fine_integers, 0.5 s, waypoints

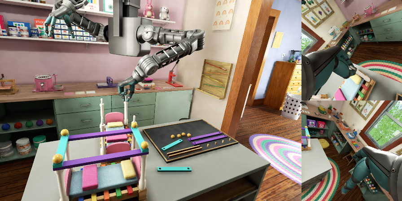R 544 49 517, 0 0 -100, 100 0 0, 96, tips 15 -12 123, 21 106 124, 4 106 125, -13 107 122. L 413 366 222, 3 -5 -100, -36 93 -6, 0, tips 15 -37 124, 16 -55 125, 6 -45 65, -10 -42 58. Base. Camera 1006 909 507, -79 -51 -34, -56 82 6
54395,4930,51721,-22206,-22219,-8,9600,1493,-1202,12307,2112,10564,12424,394,10632,12533,-1255,10668,12163,41333,36590,22172,-5754,30710,-857,0,1487,-3733,12362,1631,-5541,12538,645,-4457,6544,-979,-4225,5820,0,0,0

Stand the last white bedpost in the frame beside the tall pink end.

54375,4898,51675,-22206,-22219,0,9600,1492,-1200,12307,2113,10562,12425,393,10631,12533,-1256,10666,12164,40935,36488,20510,-5748,30742,-848,9,1579,-4256,12214,1706,-5013,12392,641,-4467,6596,-977,-4228,5812,1,-4,-2
